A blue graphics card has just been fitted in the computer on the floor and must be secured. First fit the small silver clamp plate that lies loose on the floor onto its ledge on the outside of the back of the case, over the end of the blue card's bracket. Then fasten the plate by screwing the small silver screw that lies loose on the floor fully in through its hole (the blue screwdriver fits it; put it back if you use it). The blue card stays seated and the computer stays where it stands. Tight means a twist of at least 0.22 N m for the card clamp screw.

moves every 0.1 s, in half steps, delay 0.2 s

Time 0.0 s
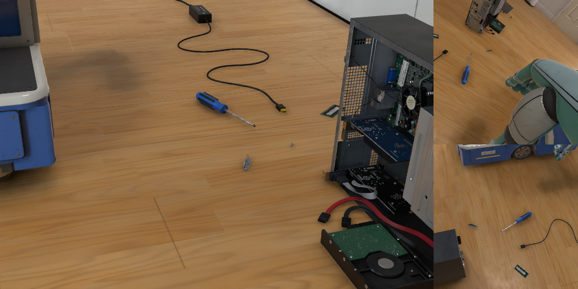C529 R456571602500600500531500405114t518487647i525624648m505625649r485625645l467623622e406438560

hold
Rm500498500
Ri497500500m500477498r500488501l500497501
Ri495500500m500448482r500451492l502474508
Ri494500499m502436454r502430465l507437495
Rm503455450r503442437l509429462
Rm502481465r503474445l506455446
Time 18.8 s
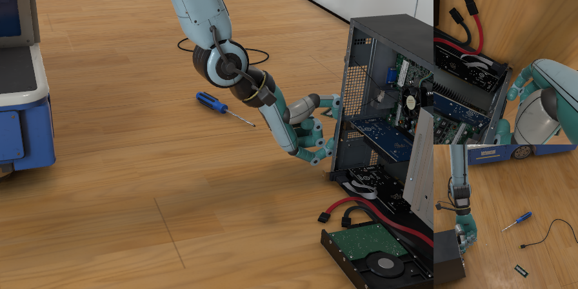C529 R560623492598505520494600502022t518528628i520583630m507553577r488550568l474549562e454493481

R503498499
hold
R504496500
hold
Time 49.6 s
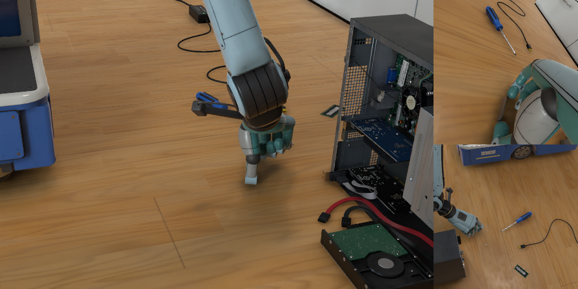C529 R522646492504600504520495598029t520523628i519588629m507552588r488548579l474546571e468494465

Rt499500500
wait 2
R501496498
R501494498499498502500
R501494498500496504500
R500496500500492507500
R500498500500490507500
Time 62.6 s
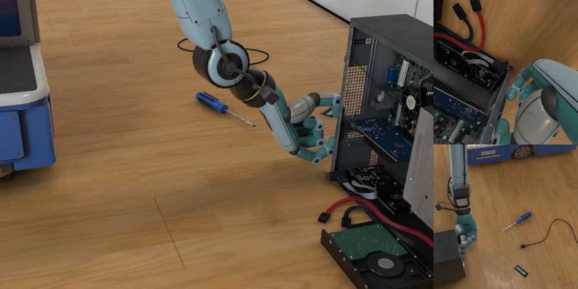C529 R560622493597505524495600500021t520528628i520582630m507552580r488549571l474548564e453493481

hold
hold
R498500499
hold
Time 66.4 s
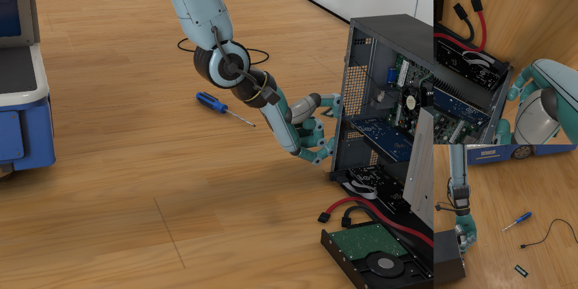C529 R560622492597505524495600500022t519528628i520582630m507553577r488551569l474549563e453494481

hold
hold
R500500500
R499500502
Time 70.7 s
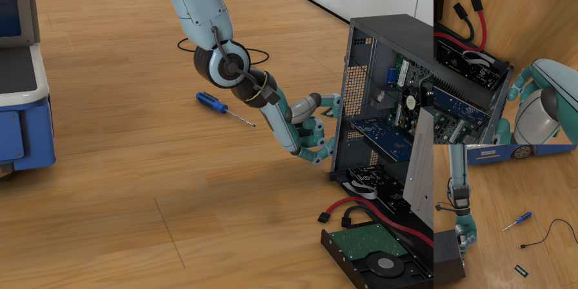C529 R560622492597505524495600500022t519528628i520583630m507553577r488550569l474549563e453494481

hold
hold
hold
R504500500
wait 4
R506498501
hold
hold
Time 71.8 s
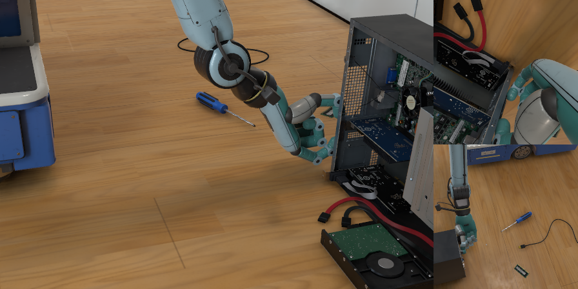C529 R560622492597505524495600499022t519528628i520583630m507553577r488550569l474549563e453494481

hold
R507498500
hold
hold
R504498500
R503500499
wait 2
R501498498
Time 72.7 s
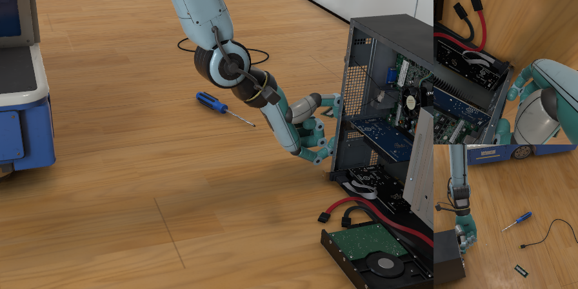C529 R560622492597505524495600499022t519528628i520583630m507553577r488550569l474549563e453494481

hold
hold
hold
R500500500
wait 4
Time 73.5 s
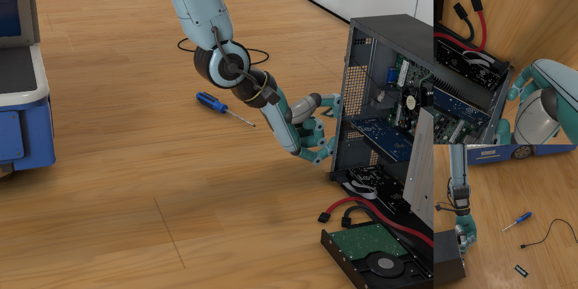C529 R560622492597505524495600500022t519528628i520583630m507553577r488550569l474549563e453494481

hold
R498500499
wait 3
R498498499500496500500
R498498499499494502500
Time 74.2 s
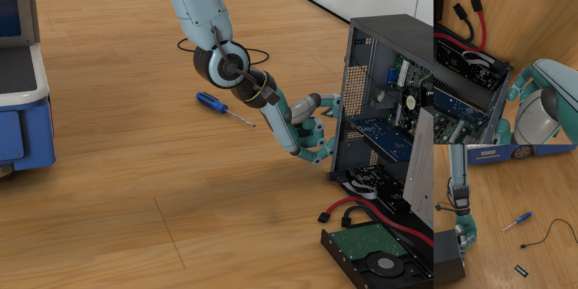C529 R560622492597505524495600500022t519528628i520582630m507553577r488550569l474549563e453494481

R501498498499490502500
R501500498499490502500
R500500500499490502500
R500500500499490502500
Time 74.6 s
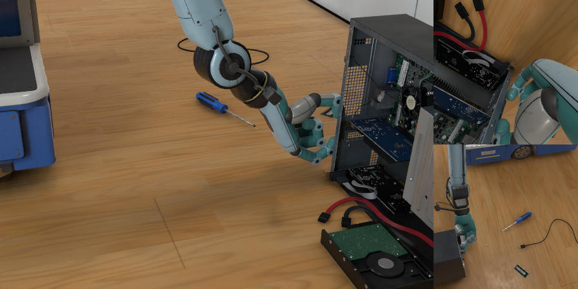C529 R560622492596505527495600499022t519528628i520582630m507553577r488550569l474549563e454493480

R500498500500492500500
Rt501502499i501496498
Rm500499502r500499501l501500501
Rm500499503r500499502
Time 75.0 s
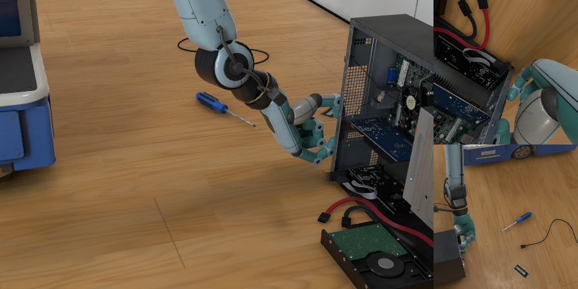C529 R560622493595506532495600498022t520528628i520582630m507553577r488550569l474549563e455492478

Rr500499502l501499502
Rm500500502
hold
R500500500
hold
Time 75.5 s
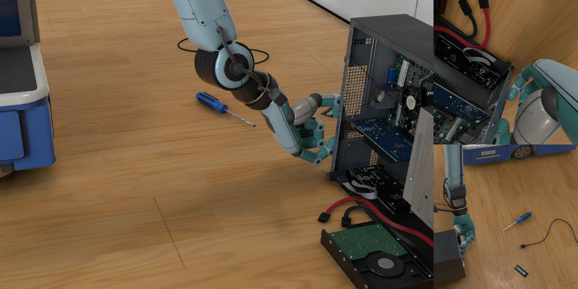C529 R560622493595506532495600498022t520528628i520582630m507552581r488549571l475548565e455492478

R502500501
R503500499
hold
hold
hold
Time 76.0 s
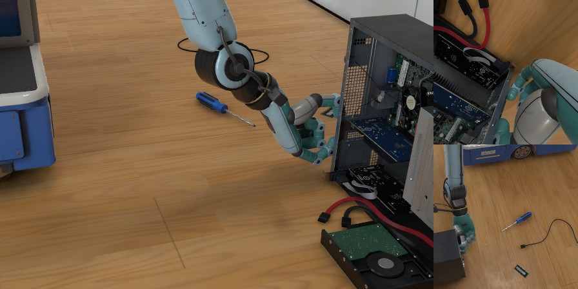C529 R560622493595506532495600498022t520528628i520583630m507552581r488549571l475548565e455493478

R502500501r500500501
R503500502i500495498m500500499r500501500
Rt500503499r500501499l500501499
Ri501494498m500500498r500501498
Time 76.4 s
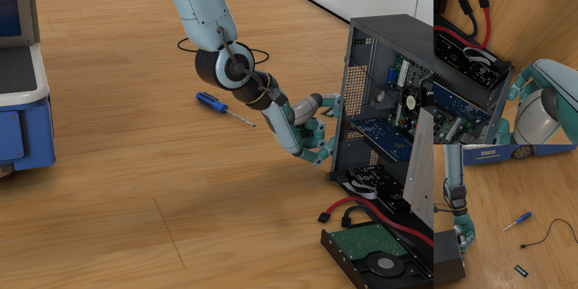C529 R560622493595505532495600498022t520528628i520582630m507552580r488550571l475548564e455493478

Rm500500498r500500498l500501498
Rm500500498
Rr499500498
hold
Ri501495498
Rt500502499r500500501
Rt500501500i501496499m500500502r500500502l501499501
Rm500500503r500499503l501499502
Ri500497499m500500504r500499503l501499503
Rm500500503r500499503l500499503
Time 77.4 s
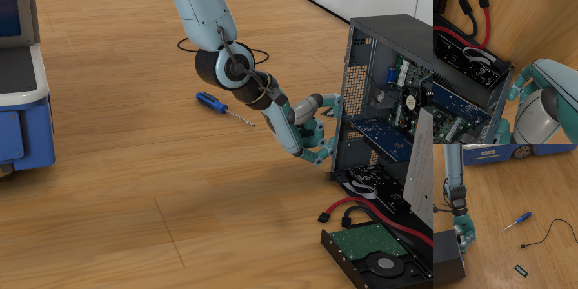C529 R560622493595506532495600498022t520528628i520582630m507552579r488550570l474548563e455493478

Rm500500503r500500503
Rr500500502l500500502
Rm500500502r500500502
Ri500498500l501500501
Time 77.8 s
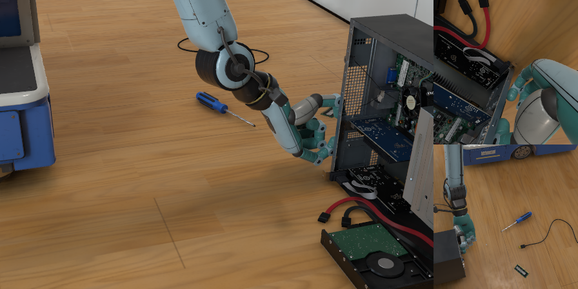C529 R560622493595506532495600498021t520528628i520582630m507552584r488549575l474547567e455493478

Rm500500501l501500501
Rt500499500i500499500
Rt500499500l499500500
Ri500501500
Rm500500499l500500499
Rt500499500i500502500
Rt500498501i500502500
Rt499496501i499504500
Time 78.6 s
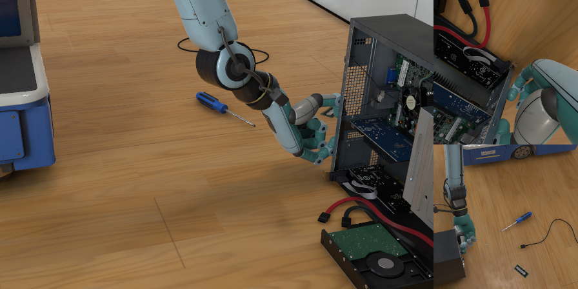C529 R560622493595506532495600498022t520528628i520583630m507552584r488549575l474547567e455493478

Rt499494501i499505500m500500502r500500501l500500501
Rt499494501m500500503r500500502l501500502
Rt500495500i500502499m500500504
Rr500499502l501500502
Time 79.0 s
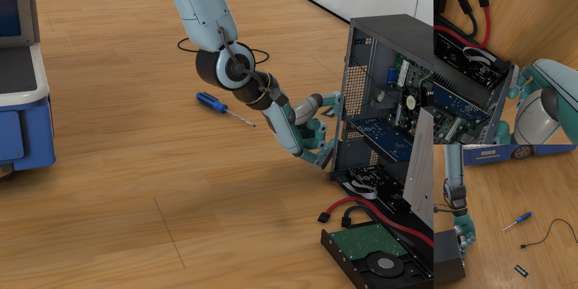C529 R560622493595506532495600498029t519523628i519588630m507552585r488549576l474547568e455493478

Rt500499500
Rt500502500
Rt500503500r500500501l500500501
hold
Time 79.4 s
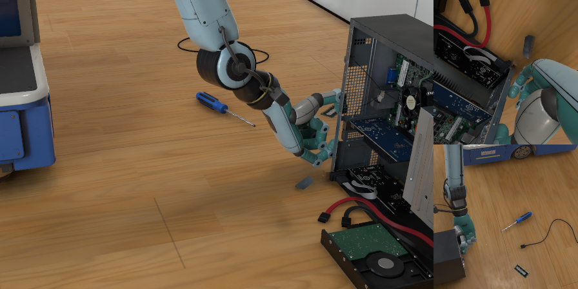C529 R560622493595506532495600498031t519521628i519588629m507552588r488548578l475547570e455493478

hold
R481500505
R459498510
R438496509
R431492505
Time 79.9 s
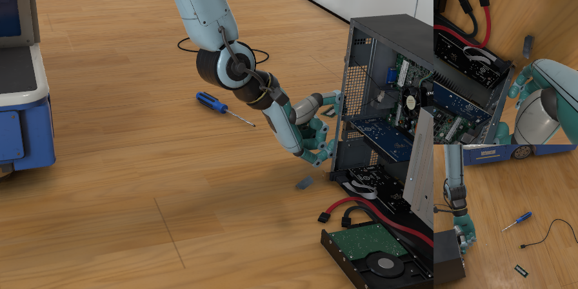C529 R559622493595506532495600498029t519523628i519588629m507552588r488548579l474547571e454492479

R430492499
R431492497
R450494497
hold
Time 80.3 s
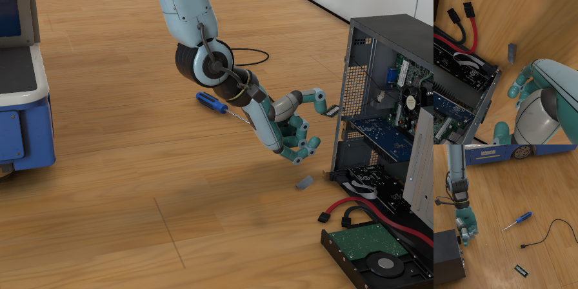C529 R549621494595506532494600498029t519523628i519588629m507552588r488548579l474547571e452487479

R489498498
hold
hold
hold
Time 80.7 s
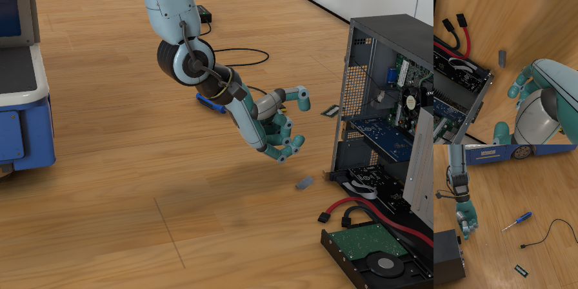C529 R544621493595506532494600498029t519523628i519588629m507552588r488548579l474547571e451485479

Ri500500501
Rt515508503i499510505m500499508r500500501
Rt544530501i501539508m498512538r500498517l501499507
Rt558554488i505559501m497564560r496528555l496509535
Rt544570470i511564483m498616533r491589557l485549552
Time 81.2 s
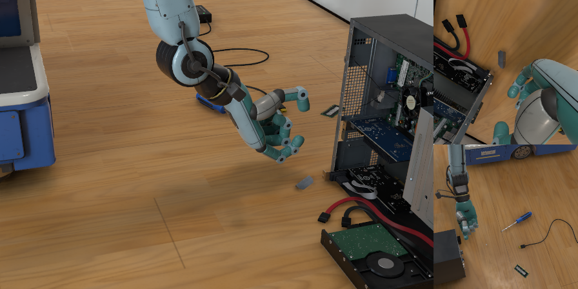C529 R544621493595506532495600498028t528527630i519595633m507551594r488548580l474547571e451486479

Rt507571459i510538482m500614491r491623514l476592525
Rt487550468i508523483l481583497
Rt492522481i504507495m501520488r500529485l493539487
Rt496501500i500491507m500509494r501504497l499508494
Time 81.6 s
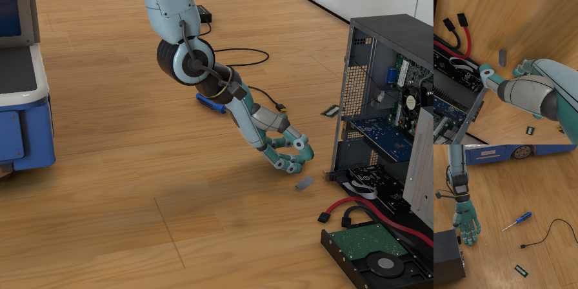C529 R545619494595505532495600499027t581609597i524654630m505654644r479652633l454616622e452484479

Rt496481514i495461522m499471508r502477511l501493505
R488518500t484465519i493428523m500416489r505428507l507459514
Rt470452510i496415511m502403453r507398467l518418493
Rt462450495i500444501m503434440r506422440l519422460
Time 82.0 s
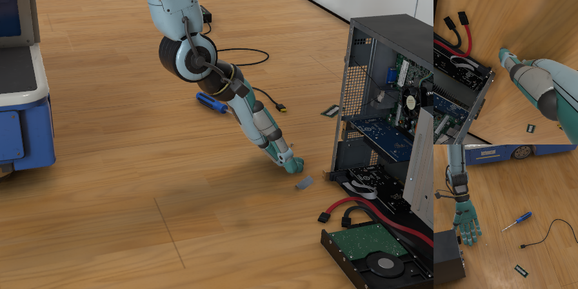C529 R544621493595506532494600499007t569611599i522633644m504639648r481643637l452632613e451485479

R500500500t472468492i502474496r503468448l506455452
Rt484482493i500495499l506491468
Rt493494497m500499496r501499492l504500489
R498500499502502501500t497496498i500495499r500500495l501501495
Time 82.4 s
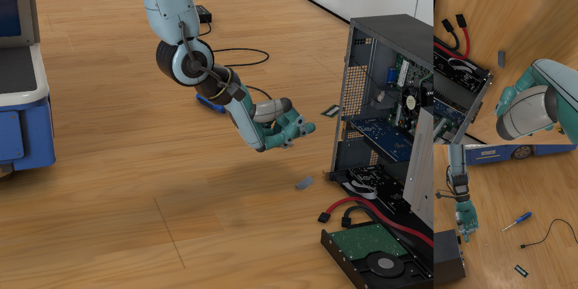C529 R544621493595506532495600498000t530557599i520563650m507553591r488548584l471545578e451486479

R497498493511510505500
R493496489524518507500
R492496483532526508500
R490496482539528510500
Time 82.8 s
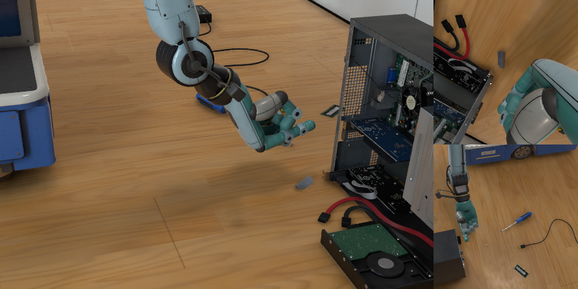C529 R544621493595506530493600501000t525553596i520558648m507552588r488548579l473546571e452485479

R489496479539530510500
R489496479540530511500
R488498478540530511500
R487500480540530511500
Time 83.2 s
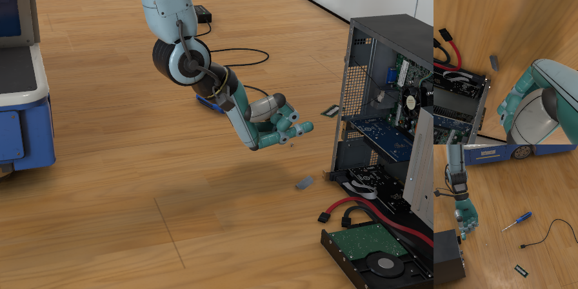C529 R542620490598507517490597522000t525552596i520558648m507552588r488548579l473547571e453483477

R484500481540530511500
R485500482540528511500
R485502482542528512500
R490502482542528512500
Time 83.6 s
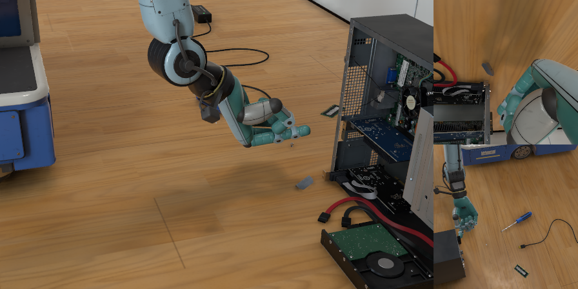C529 R540620486599511502490589544000t525552596i520558648m507552588r488548579l473547571e454481475

R493504481541528514500
R493504484541528514500
R498504485541528514500
R499506486541528514500
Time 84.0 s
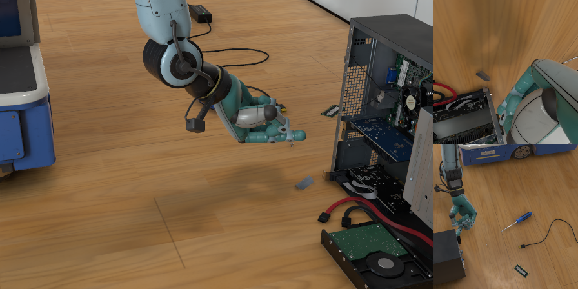C529 R538621482598518490492577564000t525552596i520558648m507552588r488548579l473547571e456480473

R501508487541528514500
R500508488541528514500
R499508490541528514500
R499510490543526515500
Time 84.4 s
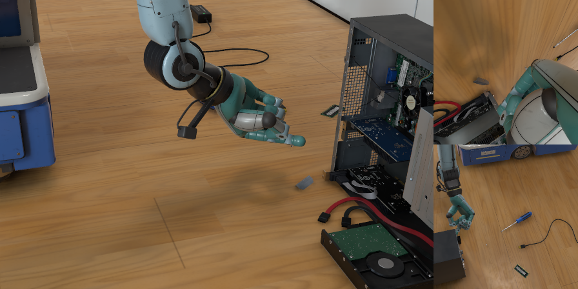C529 R538623480594529481498560580000t525552596i520558648m507552588r488548579l473547571e457480471

R498510492542526516500
R500510493542526516500
R497510493542526516500
R499510494542526516500
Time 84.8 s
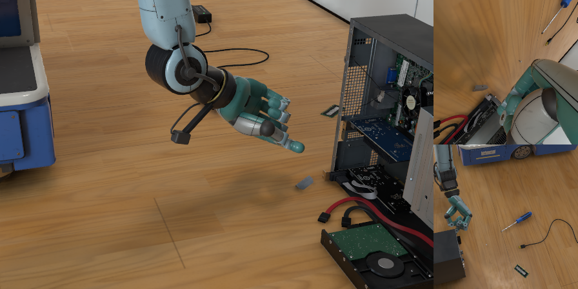C529 R538625478588541475506541591000t525552596i520558648m507552588r488548579l473547571e459480468

R497512493542526516500
R496512495542526516500
R498512496542526516500
R497512498542526516500
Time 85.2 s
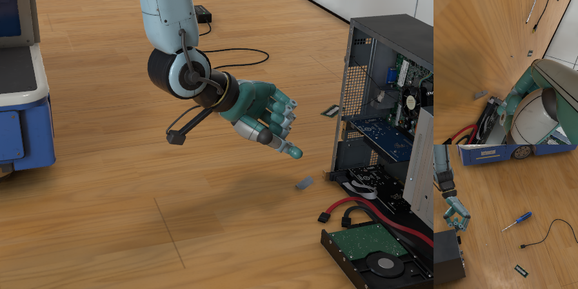C529 R537627477580554474517522596000t525552596i520558648m507552588r488548579l473547571e460481466

R501512498542526516500
R503512499541524518500
R509510501541524518500
R509512501541524518500
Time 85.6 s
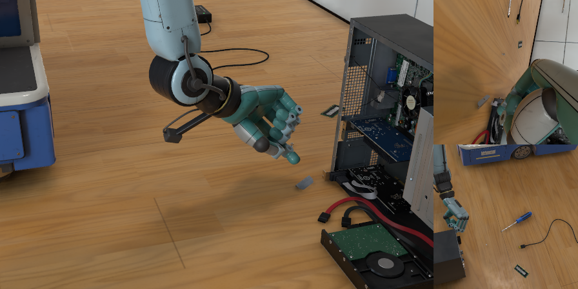C529 R536630477571567477529502596000t525552596i520558648m507552588r488548579l473547571e461483464

R511512502542524519500
R513510501542524519500
R515510502542524519500
R518508502542524519500
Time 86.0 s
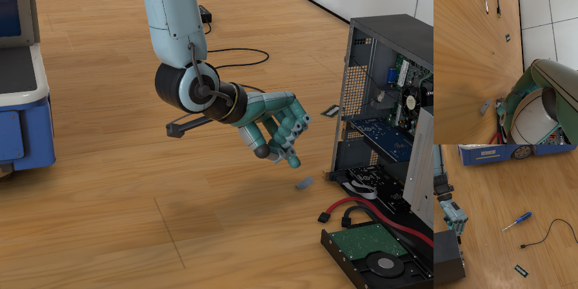C529 R537632477561578484542485590000t525552596i520558648m507552588r488548579l473547571e461486461

R517510503542524519500
R517508503542524519500
R516508505540522520500
R517506503540522520500
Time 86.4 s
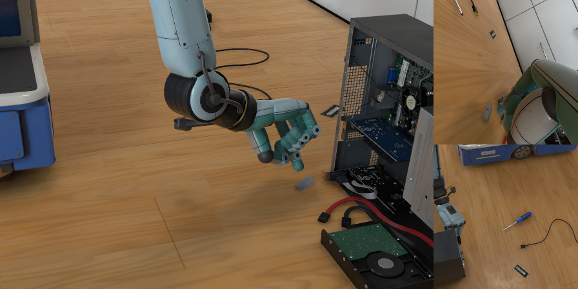C529 R539634478551586496555471578000t525552596i520558648m507552588r488548579l473547571e462489460

R515504502536520518500
R511504502531518514500
R506502501520512510500
hold
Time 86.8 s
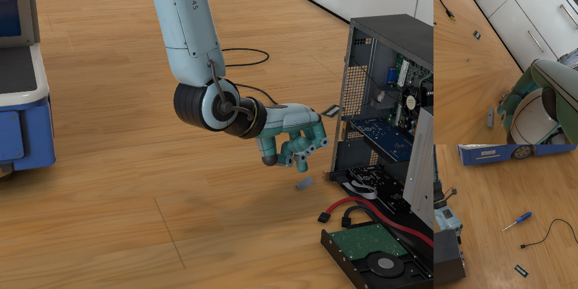C529 R541635479542590509567463564000t525552596i520558648m507552588r488548579l473547571e462492458

hold
hold
hold
R501506498
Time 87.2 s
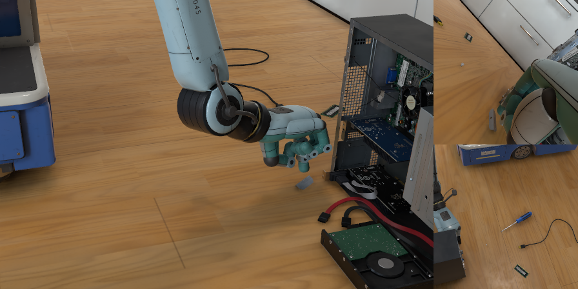C529 R542636480539591513571461559000t525552596i520558648m507552588r488548579l473547571e462493458

R499514497
R500520496
R499520497
R499514497
R498508499
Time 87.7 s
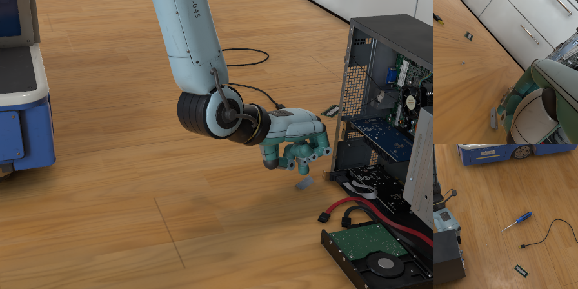C529 R542638479539591513571461559000t525552596i520558648m507552588r488548579l473547571e461496458

hold
hold
hold
hold
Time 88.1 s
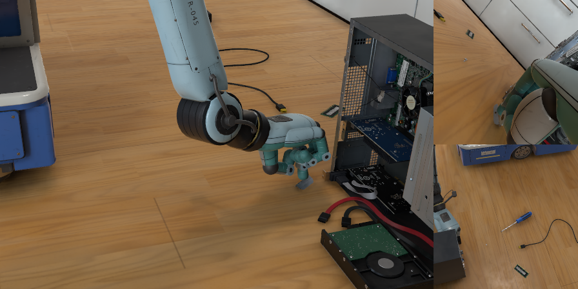C529 R542639479539591513571461559000t525552596i520558648m507552588r488548579l473547571e460497458

R500502500
hold
R500504500
R500504500
R500506500
R500506500i500498499
hold
